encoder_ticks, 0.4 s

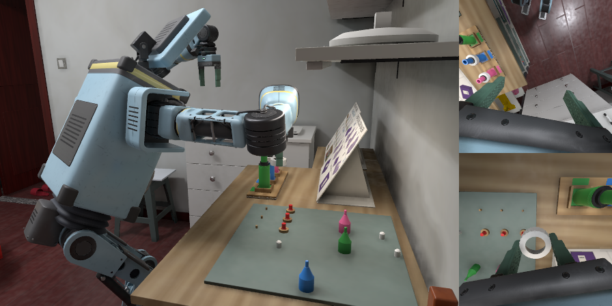R joints 111 77 -70 122 94 -100 85, 411 -378 170, 0 0 -100, 65 76 0, 51. L joints 146 24 -76 84 113 -115 68, 484 120 403, 0 0 -100, 0 100 0, 110. Torso joints 357. Base. Camera -384 -1179 476, 58 78 -24, 80 -60 -3
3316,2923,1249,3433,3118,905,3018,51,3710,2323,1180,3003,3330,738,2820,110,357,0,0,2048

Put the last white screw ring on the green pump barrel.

3379,2727,1220,3376,3126,869,3135,41,3713,2322,1182,3000,3331,735,2820,110,355,0,0,2048
